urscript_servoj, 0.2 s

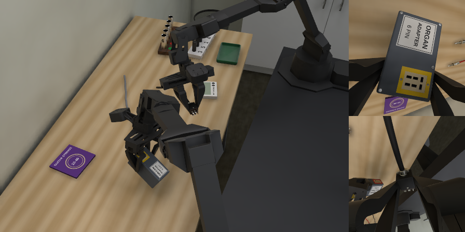R joints 49 35 66 24 82 -90, 336 -34 182, -32 25 -91, -70 -71 5, 24. L joints 49 44 68 -14 82 46, 414 139 84, 2 33 -95, 10 94 33, 60. Camera 57 745 929, 29 -67 -69, -92 -40 0
servoj([0.8472, 0.6065, 1.1475, 0.4189, 1.4305, -1.5760]) # right
rq_move(162) # right
servoj([0.8486, 0.7601, 1.1862, -0.2365, 1.4372, 0.8067]) # left
rq_move(24) # left

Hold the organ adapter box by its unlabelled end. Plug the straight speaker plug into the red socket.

servoj([0.7972, 0.5698, 1.1321, 0.4445, 1.5319, -1.5061]) # right
rq_move(201) # right
servoj([0.9330, 0.7518, 1.1958, -0.4039, 1.4018, 0.9797]) # left
rq_move(64) # left
